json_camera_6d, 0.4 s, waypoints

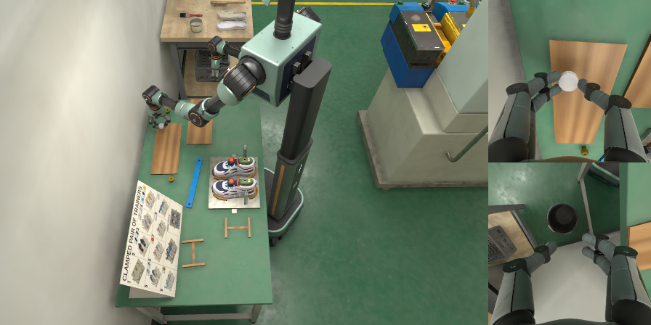R -164 -529 1996, -2 55 84, -22 82 -54, 38, tips 0 -28 146, 12 27 146, -12 27 146. L -458 -207 1790, -2 54 84, 100 -2 4, 24, tips 0 20 145, 12 -21 146, -12 -20 146. Base. Camera 2323, 2 -54 -84
{"right": {"position": [-0.164, -0.529, 1.996], "rotation": [0.976, 0.190, -0.104, -0.215, 0.815, -0.538], "gripper": 0.038, "thumb": [0.000, -0.028, 0.146], "index": [0.012, 0.027, 0.146], "middle": [-0.012, 0.027, 0.146]}, "left": {"position": [-0.458, -0.207, 1.790], "rotation": [-0.041, -0.838, 0.544, 0.999, -0.024, 0.038], "gripper": 0.024, "thumb": [0.000, 0.020, 0.145], "index": [0.012, -0.021, 0.146], "middle": [-0.012, -0.020, 0.146]}, "base": [0.000, 0.000, 0.000]}

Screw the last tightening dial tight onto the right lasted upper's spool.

{"right": {"position": [-0.163, -0.528, 1.993], "rotation": [0.976, 0.190, -0.103, -0.215, 0.816, -0.536], "gripper": 0.038, "thumb": [0.000, -0.028, 0.146], "index": [0.012, 0.027, 0.146], "middle": [-0.012, 0.027, 0.146]}, "left": {"position": [-0.457, -0.205, 1.788], "rotation": [-0.041, -0.839, 0.542, 0.999, -0.024, 0.038], "gripper": 0.009, "thumb": [0.000, 0.016, 0.144], "index": [0.012, -0.018, 0.145], "middle": [-0.012, -0.016, 0.145]}, "base": [-0.026, 0.000, 0.147]}
